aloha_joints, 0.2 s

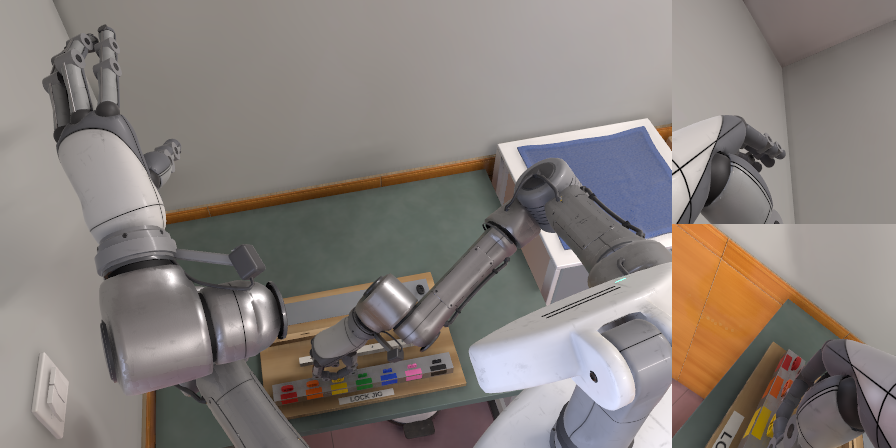R joints 55 45 -91 115 27 -40 47, 515 -30 53, 0 0 -100, 53 85 0, 0, tips 19 43 121, 20 55 122, 7 47 73, -11 45 65. L joints 83 10 14 137 17 -102 37, 502 147 853, 77 -62 -17, -35 -19 -92, 104, tips 9 10 133, 25 -112 135, 6 -113 135, -11 -113 131. Torso joints 812. Base. Camera -7 313 1235, 52 -39 -76, -66 -75 -8
[1.452, 0.170, 0.253, 2.398, 0.301, -1.772, 0.649, 1.00, 0.009, 0.010, 0.133, 0.025, -0.112, 0.135, 0.006, -0.113, 0.135, -0.011, -0.113, 0.131, 0.956, 0.791, -1.596, 2.012, 0.464, -0.706, 0.822, 0.00, 0.019, 0.043, 0.121, 0.020, 0.055, 0.122, 0.007, 0.047, 0.073, -0.011, 0.045, 0.065, 0.812, 0.000, 0.000, 0.000]

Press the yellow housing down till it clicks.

[1.450, 0.170, 0.253, 2.394, 0.301, -1.767, 0.647, 1.00, 0.009, 0.010, 0.133, 0.025, -0.112, 0.135, 0.006, -0.113, 0.135, -0.011, -0.113, 0.131, 0.945, 0.783, -1.599, 1.994, 0.458, -0.697, 0.817, 0.00, 0.022, 0.056, 0.116, 0.022, 0.043, 0.116, 0.006, 0.047, 0.073, -0.011, 0.045, 0.065, 0.811, 0.000, 0.000, 0.000]
